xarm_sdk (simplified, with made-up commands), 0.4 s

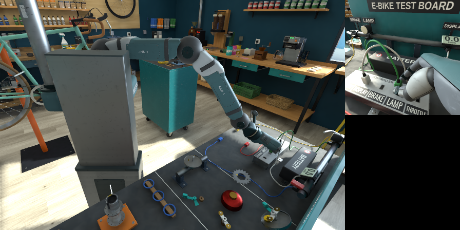R -72 -742 72, 38 -51 -77, -80 -60 0, 3, tips 16 35 124, 16 60 125, 7 45 63. Base. Camera -691 -252 597, 87 -3 -49, -2 -100 2
arm.set_servo_cartesian([-72.4, -742.3, 72.1, -179.9, -39.8, -53.2])
arm.set_gripper_position(27)
arm.move_thumb(15.7, 34.6, 124.1)
arm.move_index(16.0, 60.0, 125.3)
arm.move_middle(6.9, 45.1, 63.0)
base.move(0.0, 0.0, 0.0)

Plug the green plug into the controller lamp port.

arm.set_servo_cartesian([-70.2, -739.7, 63.8, -180.0, -39.8, -53.2])
arm.set_gripper_position(0)
arm.move_thumb(16.9, 52.3, 117.2)
arm.move_index(18.8, 42.0, 118.2)
arm.move_middle(6.9, 45.1, 62.2)
